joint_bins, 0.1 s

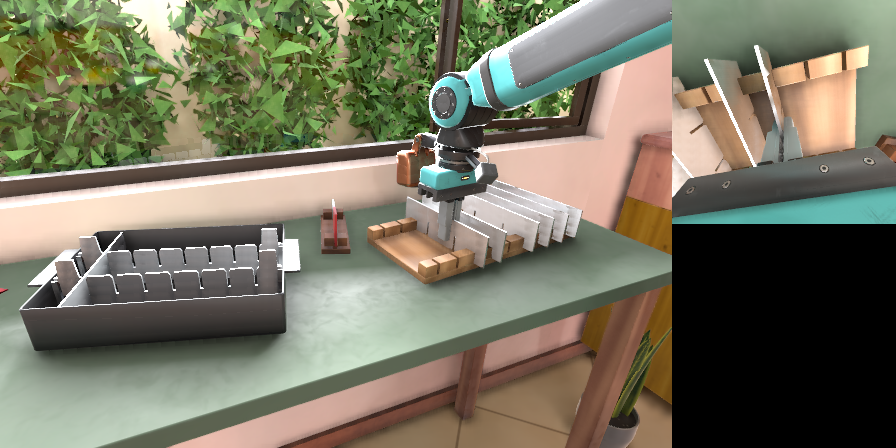R joints 1 -3 120 0 63 4, 584 -7 799, 0 0 -100, 9 100 0, 2. Camera 153 513 1103, 76 -50 -41, -55 -84 0

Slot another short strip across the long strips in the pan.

128 128 127 128 129 128 1
